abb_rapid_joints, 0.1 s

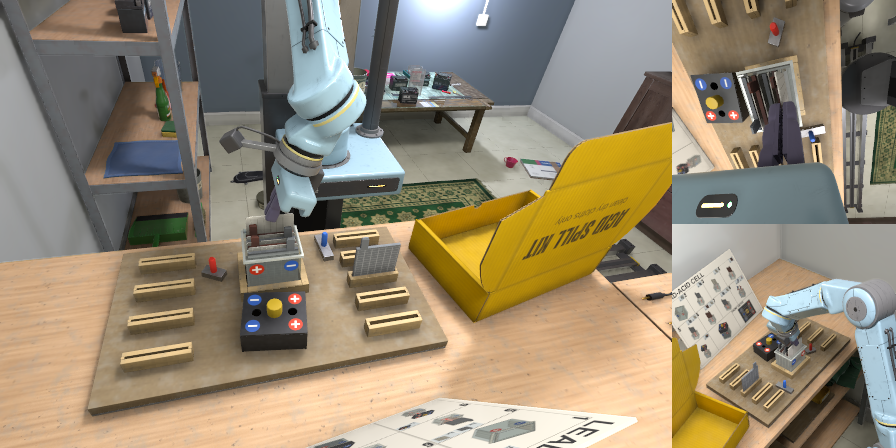R joints 34 28 27 103 -61 67 -93, 531 -194 146, -1 -38 -92, -100 0 1, 2. Torso joints 484. Camera 1003 -245 513, -74 24 -63, 25 97 8
MoveAbsJ [33.8,27.7,26.7,102.7,-60.6,66.5,-93.0], vmax, fine, tool0;
g_MoveTo 1.7;
Set_torso [483.7];

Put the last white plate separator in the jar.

MoveAbsJ [33.3,28.9,26.1,104.0,-61.3,64.2,-90.4], vmax, fine, tool0;
g_MoveTo 0.0;
